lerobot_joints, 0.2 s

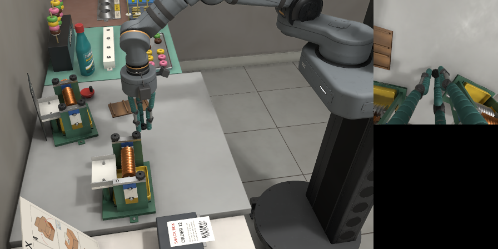R joints 47 -55 64 65 -16 59 -78, 641 -43 76, 1 0 -100, -94 33 0, 22. Torso joints 760. Base. Camera 649 866 821, -12 -76 -64, -99 16 0
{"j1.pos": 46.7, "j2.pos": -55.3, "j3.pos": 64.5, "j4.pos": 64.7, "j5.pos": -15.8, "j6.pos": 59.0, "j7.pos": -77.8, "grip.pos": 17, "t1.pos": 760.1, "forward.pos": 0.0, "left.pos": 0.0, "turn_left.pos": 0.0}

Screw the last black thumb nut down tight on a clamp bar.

{"j1.pos": 40.2, "j2.pos": -48.9, "j3.pos": 62.9, "j4.pos": 60.6, "j5.pos": -17.8, "j6.pos": 65.9, "j7.pos": -99.9, "grip.pos": 14, "t1.pos": 760.1, "forward.pos": 0.0, "left.pos": 0.0, "turn_left.pos": 0.0}
